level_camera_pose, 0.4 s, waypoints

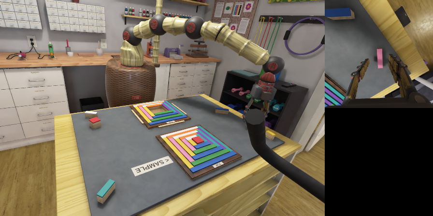R 500 394 760, -1 100 0, 100 1 -10, 64. Base. Camera 1322, 4 44 90, 100 -9 0
R625598440499600500600501490064 B500500500

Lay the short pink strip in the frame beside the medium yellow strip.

R626598440500600500600500490064 B500499500
